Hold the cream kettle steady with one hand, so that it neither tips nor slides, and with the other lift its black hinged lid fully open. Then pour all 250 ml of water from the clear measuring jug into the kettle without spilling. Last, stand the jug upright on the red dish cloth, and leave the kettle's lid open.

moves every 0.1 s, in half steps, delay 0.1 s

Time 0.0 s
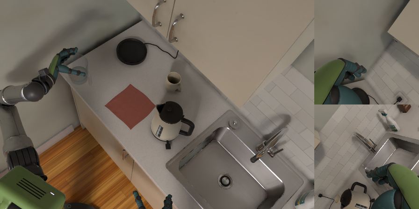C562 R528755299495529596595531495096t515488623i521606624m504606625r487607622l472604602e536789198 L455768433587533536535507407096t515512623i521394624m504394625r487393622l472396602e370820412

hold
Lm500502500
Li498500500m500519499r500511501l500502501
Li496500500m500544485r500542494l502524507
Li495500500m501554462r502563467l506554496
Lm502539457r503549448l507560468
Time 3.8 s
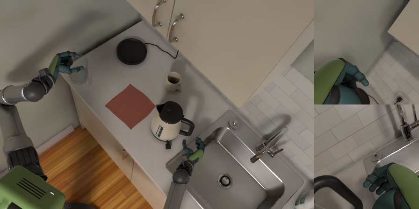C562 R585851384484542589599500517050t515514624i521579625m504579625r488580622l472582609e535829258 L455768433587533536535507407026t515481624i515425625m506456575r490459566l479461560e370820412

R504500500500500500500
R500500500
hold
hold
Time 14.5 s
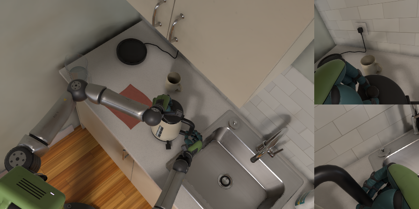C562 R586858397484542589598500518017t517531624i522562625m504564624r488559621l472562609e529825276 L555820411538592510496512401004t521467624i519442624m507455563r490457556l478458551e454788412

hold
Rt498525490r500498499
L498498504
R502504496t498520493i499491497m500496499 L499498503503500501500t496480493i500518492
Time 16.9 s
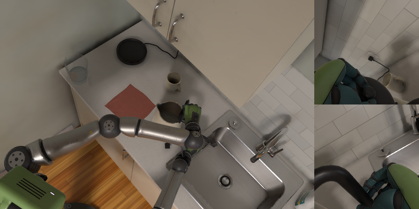C562 R585857397485543589599500517020t515530624i521564625m504566626r487561621l473561609e529827276 L573811403479584549465540416006t515468624i515437625m506456567r490458560l479460555e489781370

Rt501501500i500499500m500499500 Li500501500
Rt500501500 Li500501500m499500500r500500499l500500499
Rt500500499i500501500m500501500 Li500501500m500500498
Rt500499500i500502500m500502500r500501500l500502500 Lt500501500i500500499m500500498
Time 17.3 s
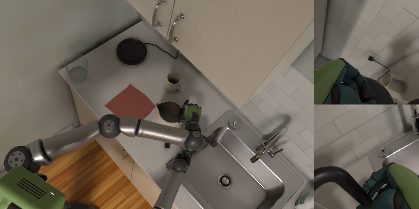C562 R585857397485543589599500517021t515529625i521564626m504566626r487562621l473561609e529827275 L573811403479584549465541416009t515469624i515434626m506456569r490459561l478460555e489781370

Rt500498500i500503500m500503500r500502500l500503500 Lt500502500i500500499
Rt500498500i500503500m500503500r500503500l500503500 Lt500503500i500499499
Rt500495500i500505500m500505500r500506500l500506500 Lt500505500i500497500m500500501l500500501
Rt500493500i500506500m500505500r500510500l500511500 Lt500505500i500497500m500500502r500500502l500500502
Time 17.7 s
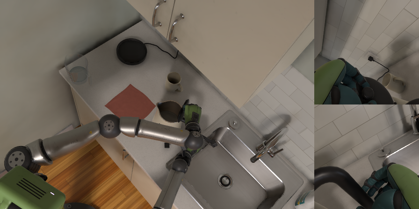C562 R585857397485543589599500517026t515527624i521567626m504569626r487564621l473565609e529827275 L573811403479584549465540416012t515471624i515432625m506456567r490459560l478460555e489781370

Ri500505500l500510500 Li500497500r500502503l501501504
Lt500503501i500499500m500500502r500502503l501501503
L500500500m500500502r500501503l500500502
Li500501500m500500502l500500501
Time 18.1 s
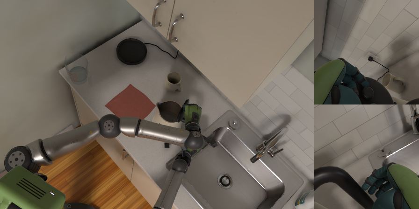C562 R585857397485543589599500517038t515521624i521573626m504573626r487573621l473575609e529827275 L574811403479584549465541416019t515476624i515429625m507457570r491461564l479461558e489781370

Lm500500502l500500501
Lm500500502r500499501
Lm500500502
Lm500500502
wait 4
L500502500
hold
hold
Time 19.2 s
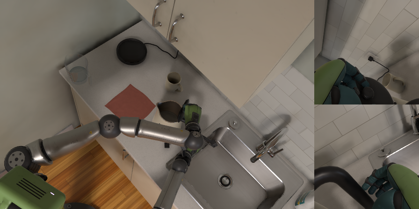C562 R585857397485543589599500517038t515520624i521573626m504573626r487574621l473576609e529827276 L574811403479584549465541416019t515477625i515429625m507457574r491460566l479461559e489781370

hold
R503492482t500496500i500504500m500504500r500504500l500504500 L506482490
R504484460t500490500i500510500m500509500r500510500l500510500 L512466477499500498500
R499478440t500486500i500514500m500514500r500515500l500512500 L506456459496498493500
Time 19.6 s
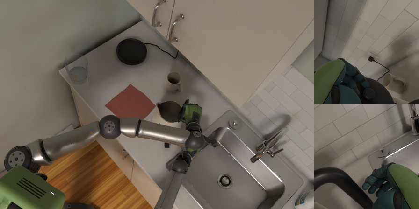C562 R586856395485543589599500517042t515518624i521575626m504576626r487576621l473578609e530827274 L574809402479585549465540415019t515477625i515429625m507457574r491460566l479461559e490781368

R487476431t500483500i500517500m500516500r500517500l500512499 L495456452492498486500
R476474419e524522395 L479452440485496479500
R471472411l500506498 L469454432482496473500
R470472409 L464462447483498468500
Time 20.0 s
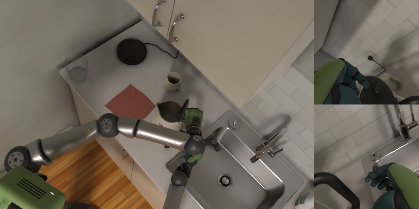C562 R583851379485543589599500516078t515501625i521594626m504593626r487594621l472592608e535832255 L573800390489590542472538412019t515477625i515429625m507457574r491460566l479461559e489775368

R470478418l500503499 L460478472486500464500
R478484439m500501500 L459492497489502462500
R485488458 L458502508492502463500
R491494477 L458506515494504462500e443512580
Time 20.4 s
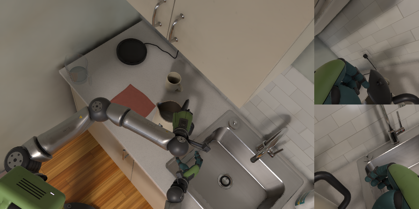C562 R577846362485543589599500516080t515499624i521594626m504594626r487595621l472596607e536835235 L565796384515593534481536409019t515477625i515429625m507457574r491460566l479461559e480772383

L459506517494504462500e443514573
L457508518494504462500e442522567
L459508517494504462500e445526560
L460508514494504462500
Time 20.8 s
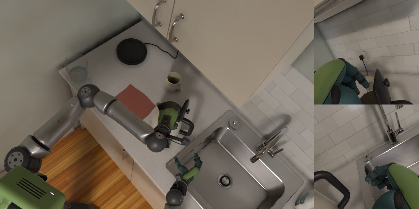C562 R576846361485543589599500517080t515499624i521594626m504594626r487595621l472596607e536835232 L557797387542586529489537408019t515477625i515429625m507457574r491460566l479461559e467775399

L460508514495504464500
L459512517495504464500
L458516520494502462500
L453532527494496462500
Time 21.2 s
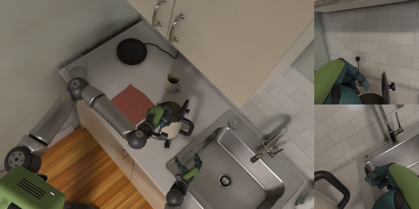C562 R576846361485543589599500517080t515499624i521594626m504594626r487595621l472596607e536835232 L549798391566571525497535407019t515477625i515429625m507457574r491460566l479461559e455782410

L449548535494488466500
L443560541494484466500
L439566543494482466500
L440568544494482466500
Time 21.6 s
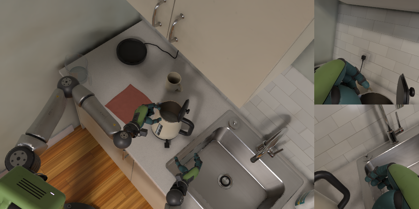C562 R576846361485543589599500517080t515499624i521594626m504594626r487595621l472596607e536835232 L538808398580553528514530406019t515477625i515429625m507457574r491460566l479461559e443793418

L443570545494480466500
L443570545492480467500e447578508
L442568543493480469500e444590503
L437568542494480471500e438586497
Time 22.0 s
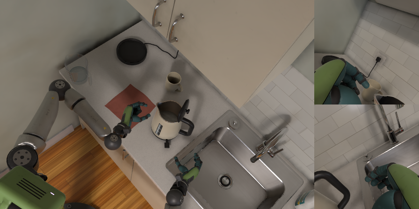C562 R576846361485543589599500517080t515499624i521594626m504594626r487595621l472596607e536835232 L525823408586534538533519408019t515477625i515429625m507457574r491460566l479461559e431807421

L436562540495480473500e438580493
L426554536497478476500e431582485
L416546531499476482500e424582477
L411542527497476488500e420578471
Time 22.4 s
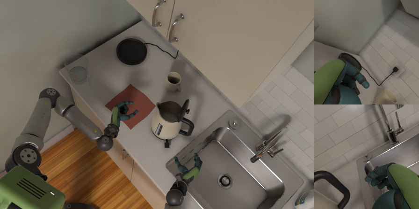C562 R576846361485543589599500517080t515499624i521594626m504594626r487595621l472596607e536835232 L510834417584518551550509414019t515477625i515429625m507457574r491460566l479461559e417825420

L410540525498478489500e419572464
L410540525498476489500e416570456
L410540525498476489500e416568448
L410540528498476489500e413568435
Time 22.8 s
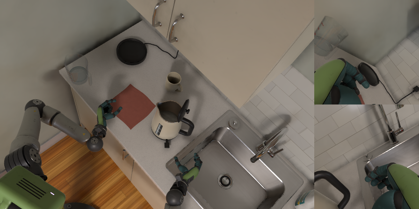C562 R576845361485543589599500517080t515499624i521594626m504594626r487595621l472596607e536835232 L490842423576512564564503423019t515477625i515429625m507457574r491460566l479461559e399841412

L405542528497476488500e411570420
L402542527497474488500e413570403
L401542528498472489500e419572383
L400540531498474489500e426566370
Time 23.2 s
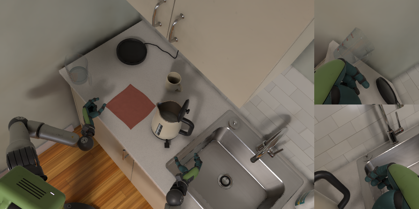C562 R576846361485543589599500517080t515499624i521594626m504594626r487595621l472596607e536835232 L469851430564507576577495436019t515477625i515429625m507457574r491460566l479461559e380855396

L400538536499482491500e430550365
L399532541500490496500e432528368
L401522553501504502500e423498390
L405514563501516506500e418472412
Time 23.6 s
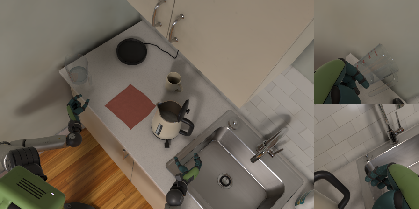C562 R576846361485543589599500517080t515499624i521594626m504594626r487595621l472596607e536835232 L448858438556505583583491444019t515477625i515429625m507457574r491460566l479461559e364866368

L407510566501522509500e424456431
L409508565499526510500e434452444
L413508565499526510500e451460452
L423506559498522508500e471476463
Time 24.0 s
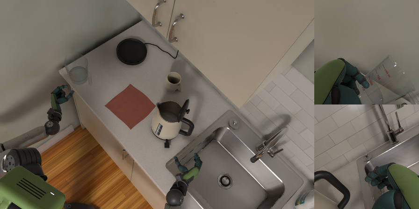C562 R576845361485543589599500517080t515499624i521594626m504594626r487595621l472596607e536835232 L428860452569509572572497431019t515477625i515429625m507457574r491460566l479461559e347857352

L443504545499516505500e488490475
L463502529500512504500e495496487
L483502515
hold
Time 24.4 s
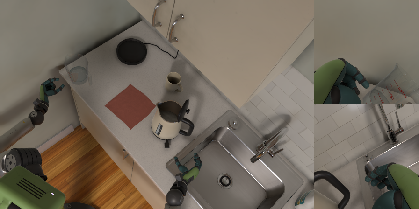C562 R576846361485543589599500517080t515499624i521594626m504594626r487595621l472596607e536835232 L417861460576512564564500423019t515477625i515429625m507457574r491460566l479461559e343854346

hold
hold
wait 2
Lt500503500i500495500m499499502
Lt500519501i500477498m499494515r499500507l500501503
